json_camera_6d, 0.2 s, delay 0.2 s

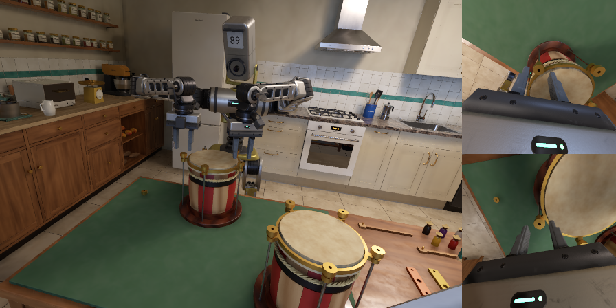R -171 -29 875, -8 93 36, 99 11 -7, 39. L 38 4 837, -8 93 36, -97 0 -23, 38. Base. Camera 572, 8 -93 -36
{"right": {"position": [-0.171, -0.029, 0.875], "rotation": [0.103, -0.353, 0.930, 0.991, 0.113, -0.067], "gripper": 0.039}, "left": {"position": [0.038, 0.004, 0.837], "rotation": [0.215, 0.370, -0.904, -0.973, 0.004, -0.230], "gripper": 0.038}, "base": [0.000, 0.000, 0.000]}

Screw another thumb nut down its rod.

{"right": {"position": [-0.171, -0.023, 0.877], "rotation": [-0.087, -0.368, 0.926, 0.993, 0.045, 0.111], "gripper": 0.039}, "left": {"position": [0.038, 0.006, 0.839], "rotation": [0.379, 0.365, -0.851, -0.922, 0.067, -0.382], "gripper": 0.038}, "base": [0.000, 0.000, 0.000]}
